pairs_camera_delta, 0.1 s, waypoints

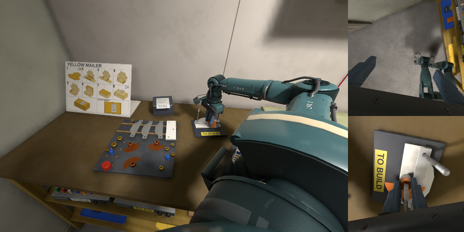R 183 24 711, 0 80 60, -44 -54 71, 18. L -559 200 -37, 0 80 60, 67 -45 59, 110. Base. Head -48 37. Camera 496, 0 -80 -60

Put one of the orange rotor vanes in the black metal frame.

R: position x=+0 y=+1 z=+1 grip=+10 | L: position x=+0 y=+0 z=+0 | base forward=+0 left=+0 turn_left=+0.1 | head pan=+0.4 tilt=+0.0
